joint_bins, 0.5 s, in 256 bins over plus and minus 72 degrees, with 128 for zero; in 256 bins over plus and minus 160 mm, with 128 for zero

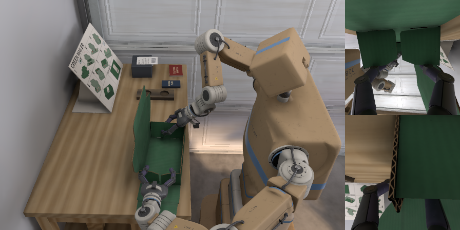R joints 128 -4 -122 123 -71 -27 128, 458 -112 866, 72 -2 -69, 3 100 1, 12, tips 0 -15 143, 0 14 144. L joints 89 50 -108 85 -1 55 -21, 453 135 897, -4 -98 -21, 100 -5 2, 74, tips 0 46 146, 0 -45 147. Torso joints 365. Base. Camera 362 853 1825, 5 -74 -67, -100 -7 1

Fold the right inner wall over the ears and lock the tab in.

122 116 119 133 119 109 151 0 128 123 132 128 135 134 128 128 128 127 128 128 128 146 128 128 128 128 128 127 128 128 128 128
